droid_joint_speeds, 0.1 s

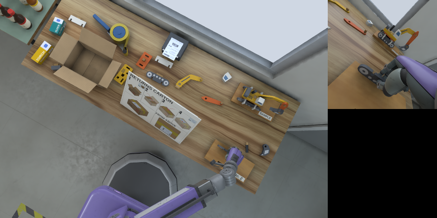R joints 39 73 50 25 -40 -46, 562 -332 62, 2 -6 -100, 99 -14 3, 5, tips 16 39 121, 24 59 122, 6 59 123, -8 29 68, -17 31 59. Torso joints 694. Base. Camera 487 42 1416, 10 4 -99, 45 -89 1

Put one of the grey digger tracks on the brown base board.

[0.01, -0.03, 0.005, 0.02, 0.02, -0.03, 1.00, 0.000, 0.000, 0.000, 0.000, 0.000, 0.000, 0.000, 0.000, 0.000, 0.000, 0.000, 0.000, 0.000, 0.000, 0.000, 0.000, 0.000, 0.000, 0.00]
